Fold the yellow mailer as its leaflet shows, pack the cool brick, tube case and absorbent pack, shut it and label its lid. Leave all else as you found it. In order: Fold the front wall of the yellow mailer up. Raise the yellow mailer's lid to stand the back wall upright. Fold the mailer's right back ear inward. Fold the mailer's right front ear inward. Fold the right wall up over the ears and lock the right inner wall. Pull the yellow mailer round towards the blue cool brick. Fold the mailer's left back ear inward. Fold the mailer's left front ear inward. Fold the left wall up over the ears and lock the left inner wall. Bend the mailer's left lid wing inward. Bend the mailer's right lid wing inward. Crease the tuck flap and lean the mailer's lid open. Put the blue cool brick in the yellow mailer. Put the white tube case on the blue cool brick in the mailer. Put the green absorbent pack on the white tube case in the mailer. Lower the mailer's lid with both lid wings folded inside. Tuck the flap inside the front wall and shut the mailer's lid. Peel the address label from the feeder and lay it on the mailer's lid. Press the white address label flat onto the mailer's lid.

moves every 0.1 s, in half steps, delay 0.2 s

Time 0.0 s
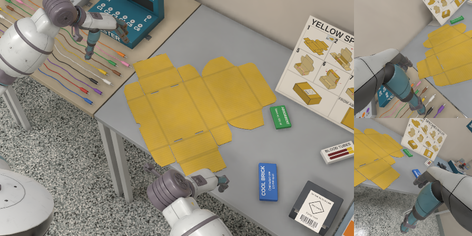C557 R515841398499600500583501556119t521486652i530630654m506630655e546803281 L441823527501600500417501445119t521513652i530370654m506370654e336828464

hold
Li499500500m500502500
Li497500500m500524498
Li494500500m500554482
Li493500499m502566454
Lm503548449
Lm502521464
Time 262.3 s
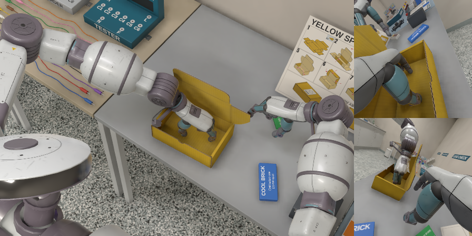C557 R568840461468594513422466552053t522508653i521608654m509554592e573808340 L519866465503600509403501524047t521489653i521396654m509446593e387776494

Lt502499501i501492500
hold
hold
R491506484498496502500 Li501492500
R476506462498494502500 Li501491501
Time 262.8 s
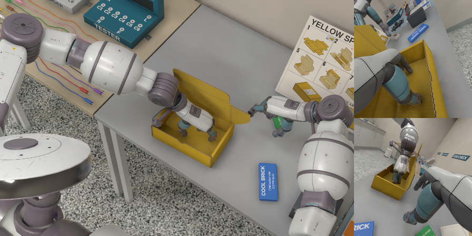C557 R569839461468594514422466552053t522508653i521608654m509554592e573807340 L519866465503600509403501524047t521489653i521396654m509446593e387776494

R464506449e510508437
R459506452e509506434 Lt502500501
R451506464500498502500e506508446 Li501490500
R443506479i501500500e500510461 Lt503501501
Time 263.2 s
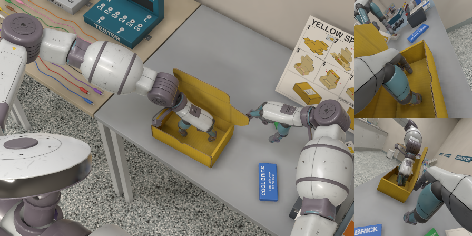C557 R563840453468594512420467551053t522508653i521608654m509554592e574809329 L519865465503600509403501524047t521489653i521397655m509446593e387776494

R443506500e497510485 Li501489499
R454504512e496508499
R476506499i501502501e500504490 Lt501498500i500497500m500500499
R500504473 Lt501493500i501506500m500500497
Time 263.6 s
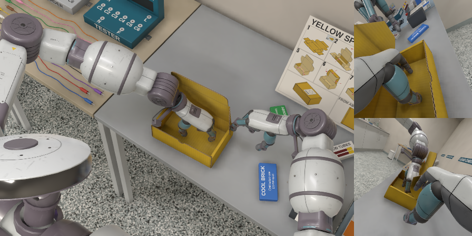C557 R551840449468594512420466550052t522508653i521606654m509554592e574810325 L519865465503600509403501524048t521489654i522394655m509446593e387776494

R513502458 Lt501488499i501512500m500501496
R513504460i500502500 Lm500501496
R509506477 Lt501489500i501509500m500500496
Lt502491500i502507500m500500496
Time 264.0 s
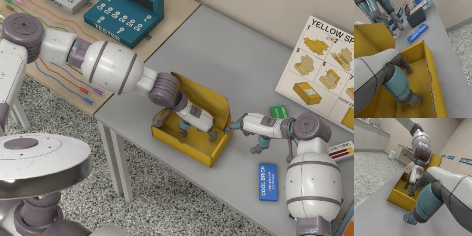C557 R550840444468594512420466550053t522508653i522608655m509554592e575810319 L519866465503600509403501524049t520490653i521395654m509446591e387776494

Ri500500499 Lt502493500i502505500m500500496
Ri500499499 Lt502495500i502504500m500500496
Lt501496500i501503500m500499498
Lm500499501
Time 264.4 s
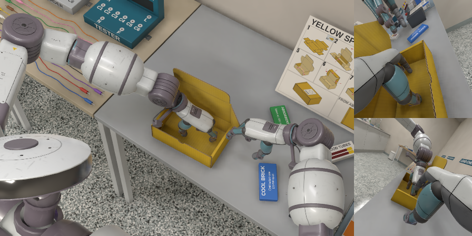C557 R550840441467594512420466550054t522508653i522609655m509554592e575810316 L519866465503600509403501524049t520490653i521395654m509447585e387776494

Lt501497501i501502501m500499503
Lm500500504
R503494497498504500500t500505500i500495500 L497532505i501501501m500500503
R501472476496512499500t500508500i500492500 L501502506t502499501i501500501m500500504
